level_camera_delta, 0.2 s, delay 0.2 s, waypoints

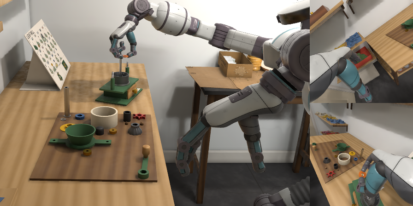R -109 462 1672, 17 95 -28, -83 -1 -56, 10, tips 24 36 132, 26 77 135, 9 56 78. L 145 376 652, 0 100 0, 100 0 4, 119, tips 21 13 152, 30 -130 154, 6 -130 154. Base. Camera 665, 2 37 93, 100 -5 0

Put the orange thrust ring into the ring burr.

R475471569501501501490t500506498i501493497m500500501 L500500500 B500500500
